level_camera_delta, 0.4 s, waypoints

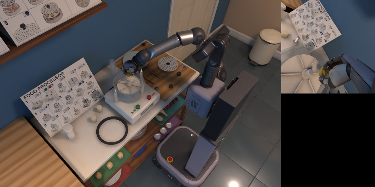R -69 1032 933, 0 100 0, -89 0 46, 22, tips 12 21 104, 20 56 105, 5 56 105, -8 36 47. Base. Camera 1257, 0 80 61, 100 0 0

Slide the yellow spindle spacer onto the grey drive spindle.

R500513470500501500485t501517495i499492497m500491497r500500500 B500500500
